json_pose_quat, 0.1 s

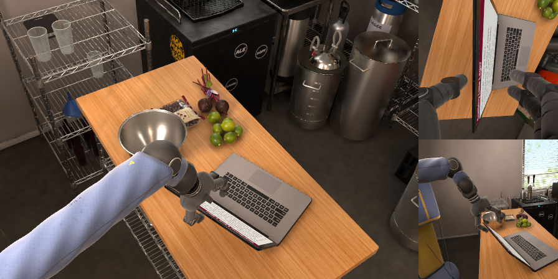R 938 153 255, 21 39 -90, 41 80 44, 70, tips 0 -47 176, 15 46 178, -15 46 178. Camera 1042 -564 1289, -11 68 -73, 98 18 3
{"arm": {"position": [0.938, 0.153, 0.255], "rotation": [0.059, 0.231, 0.946, 0.218], "gripper": 0.070, "thumb": [0.000, -0.047, 0.176], "index": [0.015, 0.046, 0.178], "middle": [-0.015, 0.046, 0.178]}}

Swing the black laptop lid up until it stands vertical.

{"arm": {"position": [0.940, 0.155, 0.220], "rotation": [0.059, 0.231, 0.946, 0.220], "gripper": 0.071, "thumb": [0.000, -0.048, 0.176]}}
